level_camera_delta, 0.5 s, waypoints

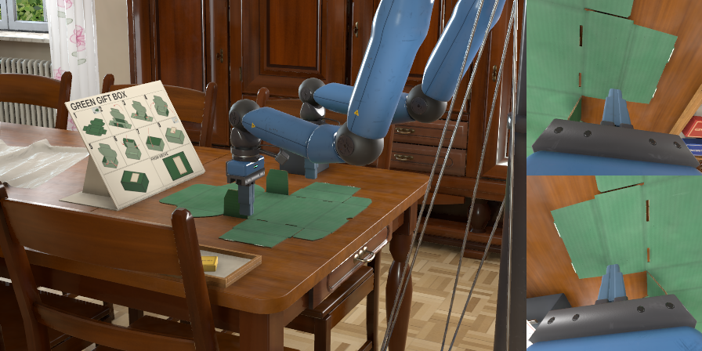R 129 587 2179, 0 100 0, -47 0 -88, 0. L -40 587 1859, 0 100 0, -47 0 -88, 0. Base. Camera 636, 0 26 97, 100 0 0

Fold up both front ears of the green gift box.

R611512462500500500500 L595510428499500500500 B500500500
